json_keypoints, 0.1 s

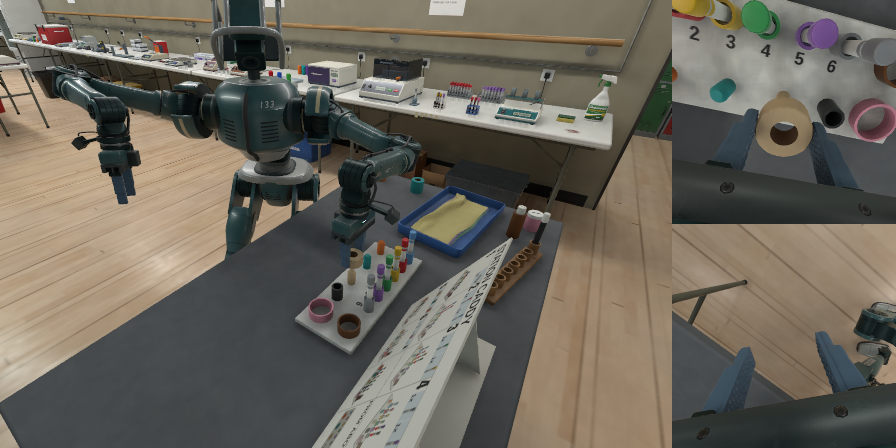R 427 -243 913, 18 0 -98, -92 -35 -17, 60. L 512 353 835, 0 0 -100, 87 -49 0, 49. Base. Camera 1140 371 1333, -83 -8 -55, -10 99 1
{"right": {"points": [406.3, -243.6, 1031.5, 464.4, -229.1, 920.0, 390.5, -257.1, 906.7]}, "left": {"points": [512.7, 352.9, 955.2, 542.7, 335.7, 835.2, 482.3, 370.0, 835.3]}, "base": [0.0, 0.0, 0.000]}

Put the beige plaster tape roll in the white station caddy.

{"left": {"points": [512.7, 352.7, 955.1, 542.0, 336.1, 835.0, 483.1, 369.4, 835.1]}}
